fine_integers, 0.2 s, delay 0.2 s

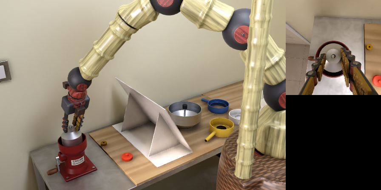R 585 536 995, 46 11 -88, 24 -97 0, 35. Camera -569 737 1656, 82 -37 -43, -43 -90 -3
58462,53590,99507,-29724,-3558,-7427,3539

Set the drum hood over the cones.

58468,53623,99164,-29717,-3544,-7436,5055
